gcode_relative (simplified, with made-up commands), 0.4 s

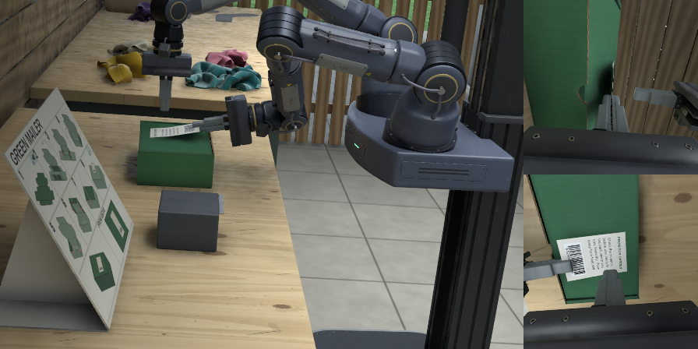R 621 -34 144, 0 0 -100, 100 0 0, 0. L 542 -25 99, 98 0 -21, 21 0 98, 0. Base. Camera 645 1949 637, -13 -94 -31, -99 10 9

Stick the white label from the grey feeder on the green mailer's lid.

T1 G91 G1 X0.7 Y8.9 Z-42.1
T2 G91 G1 X-0.2 Y-0.1 Z-0.8 A0.0 B0.0 C0.0 S0.0
